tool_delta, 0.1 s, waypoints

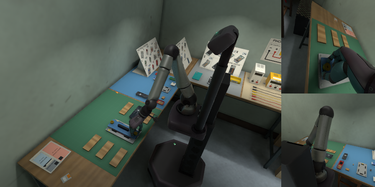R 17 965 792, 0 100 1, -85 1 -53, 20, tips 15 22 124, 15 71 126, 6 43 74, -10 41 66, -22 39 60. Base. Camera 1012, 3 62 79, 100 -5 0

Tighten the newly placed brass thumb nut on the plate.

R499501498499500466501t500500500i500499500m500500500r500500500l500500500 B500499500
